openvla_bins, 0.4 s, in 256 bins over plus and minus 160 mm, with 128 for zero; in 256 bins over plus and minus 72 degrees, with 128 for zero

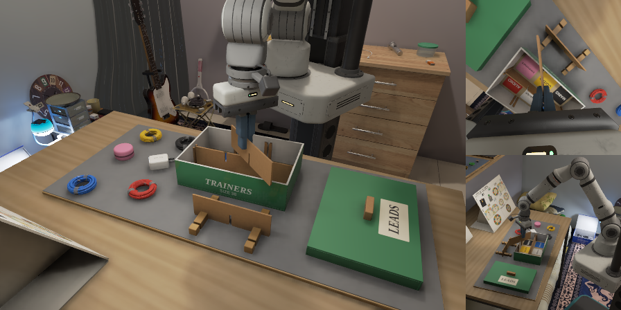R 24 -27 624, 1 84 54, -89 25 -38, 2. Camera 456, -1 -84 -54

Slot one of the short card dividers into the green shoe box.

150 113 160 129 176 160 0
